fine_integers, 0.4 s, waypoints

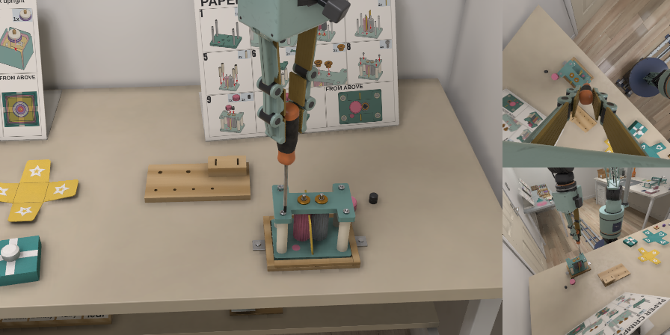R 499 -598 286, 0 0 -100, -61 79 0, 29. Base. Camera -322 -510 869, 77 -3 -63, -5 -100 0
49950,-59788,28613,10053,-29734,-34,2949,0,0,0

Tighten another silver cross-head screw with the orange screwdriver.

49735,-60043,27807,-939,-31367,-25,2025,-15,2,1
